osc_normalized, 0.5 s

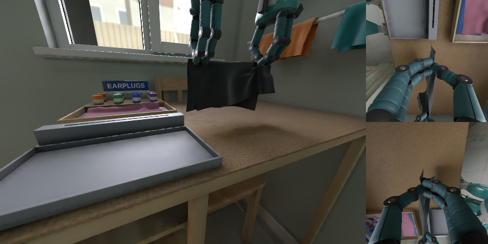R 453 -358 171, 0 0 -100, -100 -1 0, 0, tips 0 -13 144, 12 -1 145, -12 -1 144. L 452 -168 169, -1 0 -100, 100 0 -1, 0, tips 0 16 144, 12 3 144, -12 4 144. Base. Head -19 19. Camera 178 -30 122, 90 -31 -32, -32 -95 0

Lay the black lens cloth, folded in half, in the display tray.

[0.040, 0.328, 0.026, 0.013, -0.006, 0.000, 1.00, 0.000, 0.000, 0.000, 0.000, 0.000, 0.000, 0.000, 0.000, 0.000, 0.030, 0.323, 0.026, 0.005, -0.004, 0.006, 1.00, 0.000, 0.000, 0.000, 0.000, 0.000, 0.000, 0.000, 0.000, 0.000, 0.000, 0.000, 0.000, 0.000, 0.000]
